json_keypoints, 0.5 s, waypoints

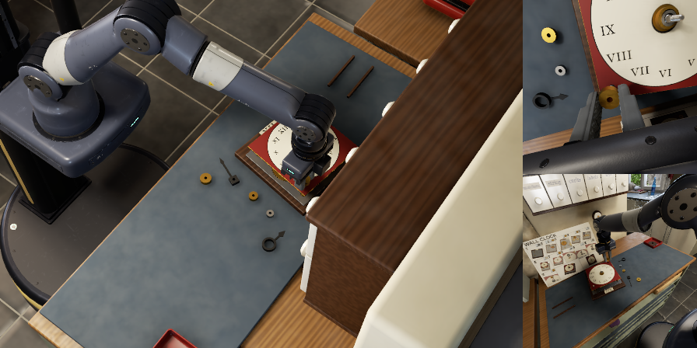R 620 131 100, 0 0 -100, 4 100 0, 22. Base. Camera 991 -560 1478, -28 41 -87, 81 59 1
{"arm": {"points": [620.0, 131.6, 220.0, 619.0, 110.2, 100.1, 620.8, 152.6, 100.0]}, "base": [0.0, 0.0, 0.000]}

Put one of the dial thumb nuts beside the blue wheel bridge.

{"arm": {"points": [620.8, 132.1, 216.3, 621.3, 114.7, 96.2, 621.1, 151.2, 96.5]}}
